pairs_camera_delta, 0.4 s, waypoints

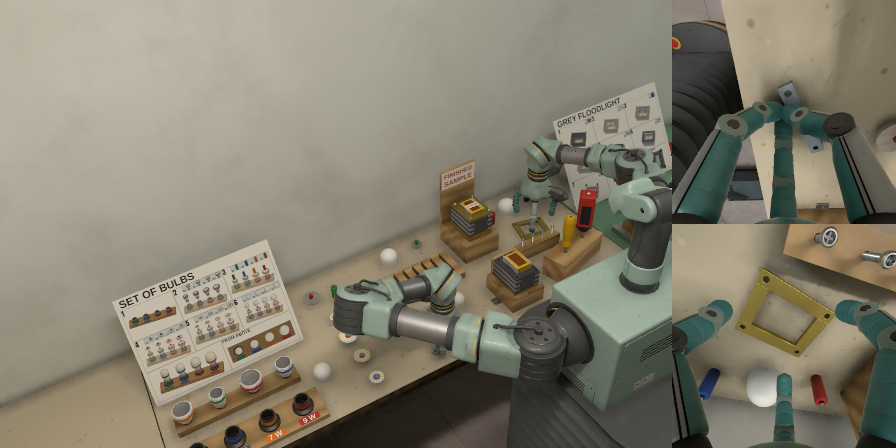R 612 -25 1958, 11 77 63, -97 22 -10, 101, tips 0 -58 147, 50 29 147, -50 29 147. L 279 319 1655, 11 76 64, -81 -30 50, 0, tips 0 6 146, 7 -5 148, -7 -5 148. Base. Camera 1344, -12 -77 -63

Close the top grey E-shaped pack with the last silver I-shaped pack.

R: position x=+0 y=+0 z=+0 grip=+1 thumb thumb_x=+0 thumb_y=+0 thumb_z=+0 index index_x=+0 index_y=+0 index_z=+0 middle middle_x=+0 middle_y=+0 middle_z=+0 | L: position x=-1 y=-7 z=-6 rotation rx=-0.1 ry=+0.1 rz=-0.1 grip=+18 thumb thumb_x=+0 thumb_y=-12 thumb_z=-8 index index_x=-23 index_y=+13 index_z=-17 middle middle_x=+23 middle_y=+13 middle_z=-17 | base forward=+0 left=+0 turn_left=+0.0
